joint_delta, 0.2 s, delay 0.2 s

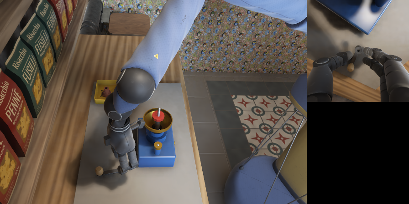R joints 111 15 -126 73 -66 28 47, 939 -100 84, 0 0 -100, -19 98 0, 28, tips 0 -26 176, 15 25 178, -15 25 178. Torso joints 592. Camera 1049 345 843, -29 -63 -72, -93 36 7

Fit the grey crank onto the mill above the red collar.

R496501501502503492502501t500500500i500500500m500500500
